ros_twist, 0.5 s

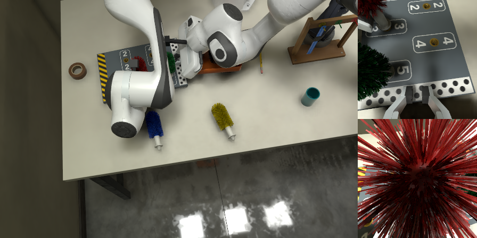R 567 -339 59, -64 -55 -54, -65 76 0, 33. L 415 -309 41, 45 -42 -79, -68 -73 0, 14. Camera 826 150 1013, -23 -29 -93, -68 73 -6

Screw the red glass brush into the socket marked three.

right_twist: {linear: {x: -0.003, y: -0.001, z: -0.001}, angular: {x: -0.01, y: 0.00, z: 0.10}}
right_gripper: {position: 0.016}
left_twist: {linear: {x: 0.000, y: 0.000, z: 0.000}, angular: {x: 0.00, y: 0.00, z: 0.00}}
left_gripper: {position: 0.014}
